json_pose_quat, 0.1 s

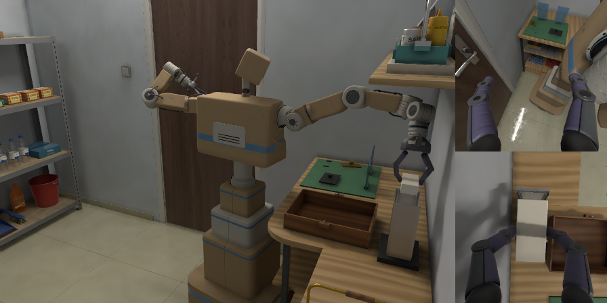R -160 -805 1055, -40 -7 -91, -19 98 0, 46, tips 0 -31 146, 0 32 146. L 166 365 1157, 36 -72 -60, -86 -50 7, 126, tips 0 75 146, 0 -74 147. Base. Camera -1440 -989 1554, 75 57 -33, 60 -80 -1
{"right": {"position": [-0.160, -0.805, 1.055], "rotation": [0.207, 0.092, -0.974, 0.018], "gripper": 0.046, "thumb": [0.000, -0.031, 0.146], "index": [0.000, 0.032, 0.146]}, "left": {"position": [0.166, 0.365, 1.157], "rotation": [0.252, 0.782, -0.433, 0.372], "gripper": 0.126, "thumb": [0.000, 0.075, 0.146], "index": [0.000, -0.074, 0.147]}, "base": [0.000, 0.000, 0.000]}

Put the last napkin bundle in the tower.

{"right": {"position": [-0.159, -0.806, 1.055], "rotation": [0.209, 0.092, -0.973, 0.019], "gripper": 0.032, "thumb": [0.000, -0.023, 0.144], "index": [0.000, 0.019, 0.143]}}
